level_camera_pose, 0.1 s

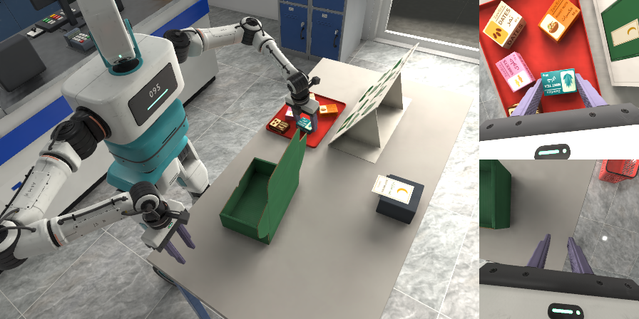R -263 896 437, 15 98 -8, -47 0 -88, 40. L 161 1011 1039, 17 97 18, 73 0 -68, 72. Base. Camera 1818, -9 75 65, 99 12 0
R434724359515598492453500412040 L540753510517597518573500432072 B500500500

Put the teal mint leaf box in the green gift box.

L540746510517597517573500432060
